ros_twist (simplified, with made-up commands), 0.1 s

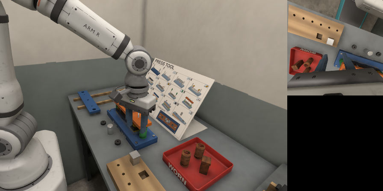R 410 -144 157, 1 0 -100, -42 91 0, 46. Base. Camera 187 -529 490, 48 76 -44, 85 -52 4

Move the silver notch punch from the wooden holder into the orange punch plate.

twist: {linear: {x: -0.032, y: -0.073, z: -0.106}, angular: {x: 0.01, y: -0.03, z: -0.67}}
gripper: {position: 0.046}
cmd_vel: {linear: {x: 0.000, y: 0.000}, angular: {z: 0.00}}
